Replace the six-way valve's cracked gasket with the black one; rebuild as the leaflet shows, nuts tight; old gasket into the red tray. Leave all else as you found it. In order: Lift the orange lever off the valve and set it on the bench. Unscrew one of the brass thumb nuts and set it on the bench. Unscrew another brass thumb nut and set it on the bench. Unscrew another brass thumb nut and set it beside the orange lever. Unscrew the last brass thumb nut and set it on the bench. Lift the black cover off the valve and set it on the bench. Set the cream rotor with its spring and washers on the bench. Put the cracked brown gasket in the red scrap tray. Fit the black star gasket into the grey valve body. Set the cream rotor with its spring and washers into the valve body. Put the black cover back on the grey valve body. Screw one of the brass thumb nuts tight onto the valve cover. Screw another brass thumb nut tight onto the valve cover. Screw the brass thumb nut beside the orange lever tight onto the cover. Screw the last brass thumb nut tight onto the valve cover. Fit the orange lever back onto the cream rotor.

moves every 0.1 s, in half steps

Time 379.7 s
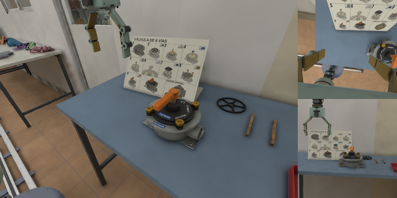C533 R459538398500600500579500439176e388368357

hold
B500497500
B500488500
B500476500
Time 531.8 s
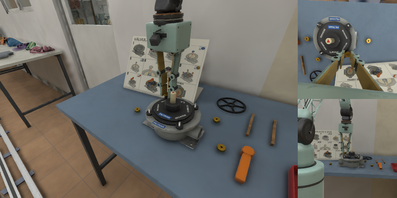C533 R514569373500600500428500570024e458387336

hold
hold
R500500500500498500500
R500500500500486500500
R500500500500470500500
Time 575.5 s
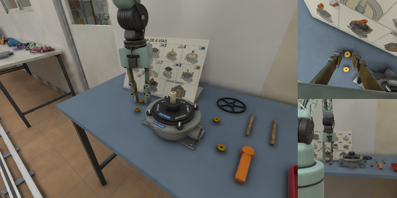C533 R485590398500600500597500474039e451399363

R500446500
R505430496500502500500
R516422474500504500500
R531422453500508500500
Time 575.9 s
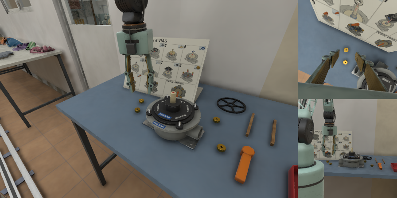C533 R487575395501600500596499472073e445389355

R544428437499514502500
R551436427499518502500
R554444422497520501500
R554446418497522501500
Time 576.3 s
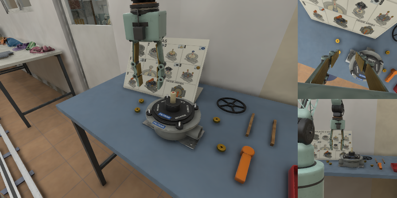C533 R498561379500600501591500459073e445380339

R556446418497522501500
R556446418498522499500
R555450420496522498500
R554458422496520500500
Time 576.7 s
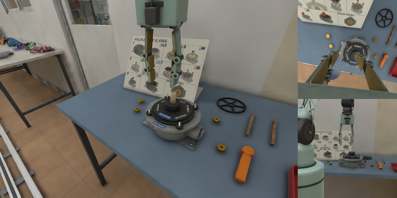C533 R510549361500600501583501445073e445374324

R547478434496516500500
R535500450496510498500
R520518474496506498500
R508526488
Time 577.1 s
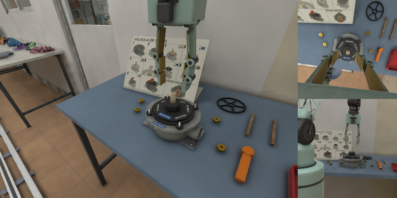C533 R517549352499600501579501439073e449374318

R503518499
hold
hold
R500502500
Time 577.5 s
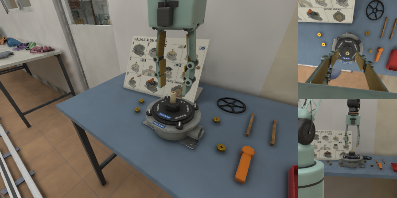C533 R517551352500600500579500439073e450375319

hold
hold
R500510500
R500524500
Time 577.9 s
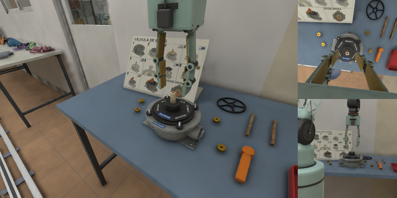C533 R517552352500600500579500439073e450375319

R500540500
R500550500
R501552498
R501550498
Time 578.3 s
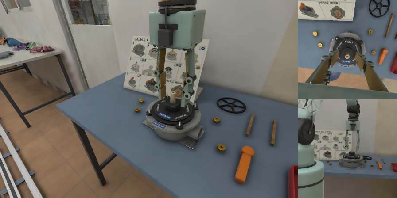C533 R517563352499600500579500439073e457381322

R500538500
R499526502
R500512500
hold
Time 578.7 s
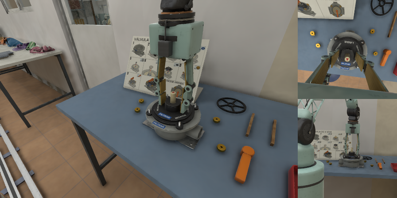C533 R517568352500600500579500439073e460384324

hold
R500498500500502500472
hold
hold
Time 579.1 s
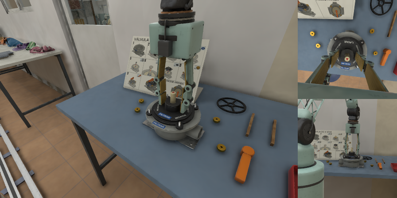C533 R517568352500600500579500438068e460384324

hold
hold
hold
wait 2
R500488500
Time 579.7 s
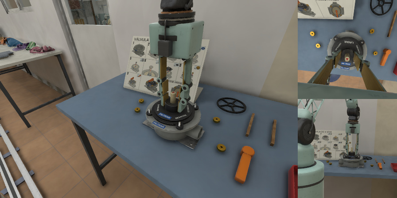C533 R517568352500600500579500438053e460384324

R500472500
R500444500
R500420500
R500406500
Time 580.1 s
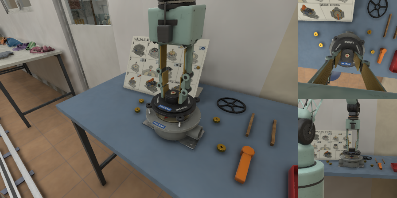C533 R517557352500600500579500438053e453378320

R497406501
R493426505
R484450514
R464478531
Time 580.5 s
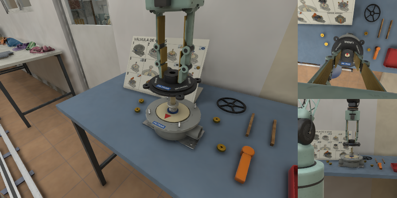C533 R515540354500600500579500438053e443370316

R440500546
R426518556
R420530560
R421536561
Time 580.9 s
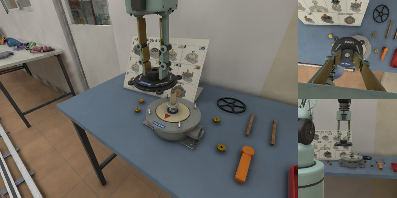C533 R500543365501600499579498438053e436369323

R421538561
R419538562
R419536562
R420538560
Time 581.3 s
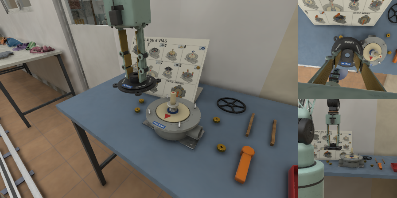C533 R483552378501600499579498438053e431370334

R420538560
R420538560
R421538561
R421542561
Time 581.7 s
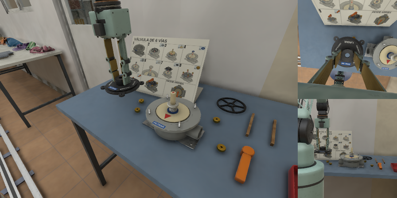C533 R465560391501600499579498438053e425374347

R423546557
R433552551
R447562542
R469568525
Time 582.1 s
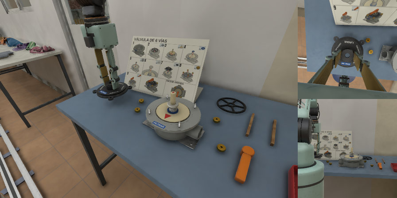C533 R450572402501600498579498438053e422381361

R489566508
R500552500
R501534498
R500516500
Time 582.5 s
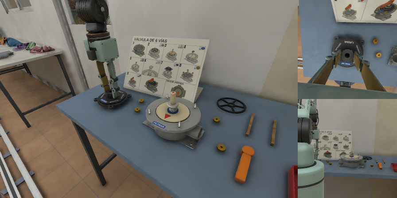C533 R449584403500600500579500438053e426388369

hold
hold
hold
R500506500
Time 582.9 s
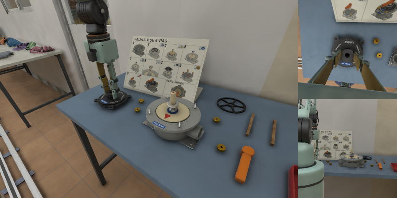C533 R449584403500600500579500438053e427389369

R501514498
R500518500
R500516500500500500520
R500510500
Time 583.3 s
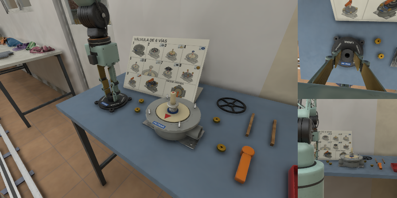C533 R449588403500600500579500438053e428392372

hold
hold
hold
hold
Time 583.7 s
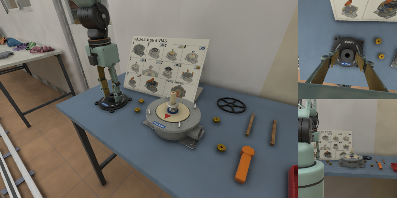C533 R449588403500600500579500438073e428392372

hold
hold
R500486500
R500470500
R501450498
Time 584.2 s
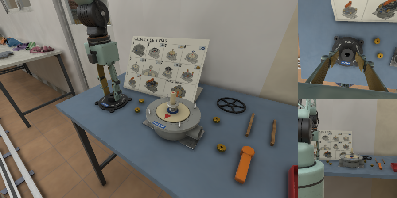C533 R449585403500600500579500438073e427389370

R505436496500500500467
R520430483
R541436469
R562446453
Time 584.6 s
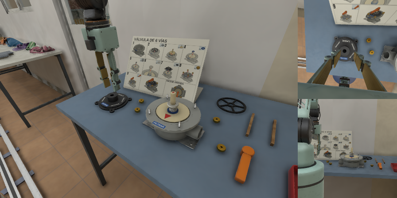C533 R453571400500600500579500438052e424380358

R577454443
R582462437498498499500
R584466438498498499500
R582468437
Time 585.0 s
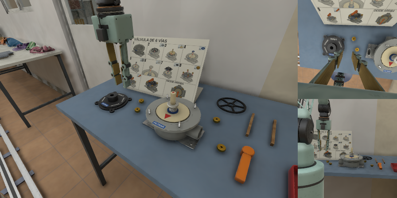C533 R470562387499600501579501439040e431375344

R584468438
R585468436
R585468436497498496500
R585468436
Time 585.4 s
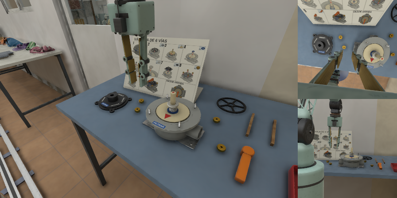C533 R489555373499600502580502440040e437372331

R585468436
R585470436
R584474438496498498500
R575484442
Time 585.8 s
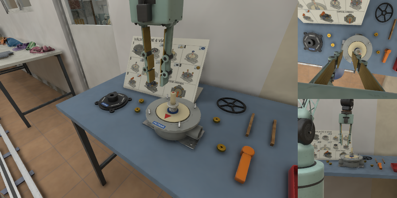C533 R507548360499600502580502440040e443372321

R566498451
R543512468
R522518484
R508514497
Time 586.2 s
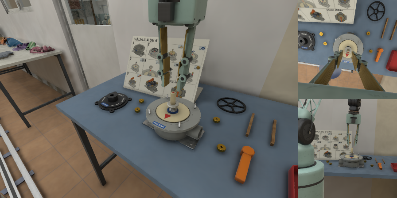C533 R517549352498600501580502441040e449374317

R502506501497500496500
hold
R500500500
hold
